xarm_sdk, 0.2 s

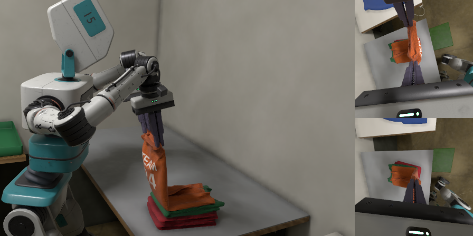R 444 -258 322, 21 8 -98, -91 -35 -22, 4. L 391 -127 323, 28 -11 -95, -90 -38 -22, 3. Base. Camera 469 -1398 725, 2 96 -27, 100 0 8
right.set_servo_cartesian([443.6, -258.3, 322.1, -167.2, 0.1, -68.8])
right.set_gripper_position(23)
left.set_servo_cartesian([391.3, -127.3, 322.7, -166.9, -11.6, -69.9])
left.set_gripper_position(23)
base.move(0.0, 0.0, 0.0)

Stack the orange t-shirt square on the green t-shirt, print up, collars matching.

right.set_servo_cartesian([441.3, -259.0, 310.1, -168.5, 0.2, -68.8])
right.set_gripper_position(17)
left.set_servo_cartesian([388.6, -128.1, 310.8, -168.7, -11.2, -69.7])
left.set_gripper_position(15)
